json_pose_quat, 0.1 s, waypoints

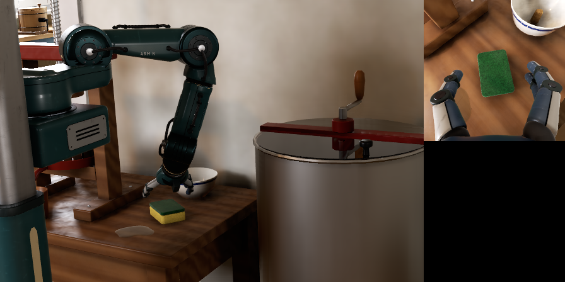R 458 -15 77, 50 55 -67, 74 -67 0, 95, tips 0 -55 122, 10 54 123, -10 54 123. Camera -934 -996 626, 83 50 -24, 51 -86 -5
{"arm": {"position": [0.458, -0.015, 0.077], "rotation": [0.163, -0.835, -0.370, -0.373], "gripper": 0.095, "thumb": [0.000, -0.055, 0.122], "index": [0.010, 0.054, 0.123], "middle": [-0.010, 0.054, 0.123]}}

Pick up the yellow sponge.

{"arm": {"rotation": [0.160, -0.834, -0.377, -0.369], "gripper": 0.094}}
